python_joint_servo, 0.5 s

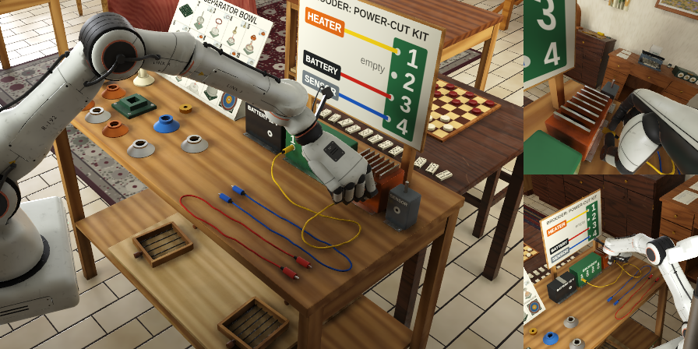R joints -7 44 81 -64 45 104, 837 -7 37, 28 13 -95, 42 -91 0, 0, tips 26 52 154, 26 79 157, 9 64 89, -14 61 79, -31 59 72. Torso joints 506. Base. Camera 235 -1037 951, 27 76 -59, 94 -34 0
arm.servo_j([-0.114, 0.769, 1.411, -1.125, 0.784, 1.813])
arm.gripper.move(0.000)
arm.move_thumb(0.026, 0.052, 0.154)
arm.move_index(0.026, 0.079, 0.157)
arm.move_middle(0.009, 0.064, 0.089)
arm.move_ring(-0.014, 0.061, 0.079)
arm.move_little(-0.031, 0.059, 0.072)
torso.move(0.506)
base.move(0.000, 0.000, 0.000)

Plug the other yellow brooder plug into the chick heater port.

arm.servo_j([-0.115, 0.783, 1.387, -1.113, 0.786, 1.793])
arm.move_thumb(0.028, 0.069, 0.146)
arm.move_index(0.029, 0.064, 0.148)
arm.move_middle(0.009, 0.065, 0.089)
arm.move_ring(-0.015, 0.062, 0.079)
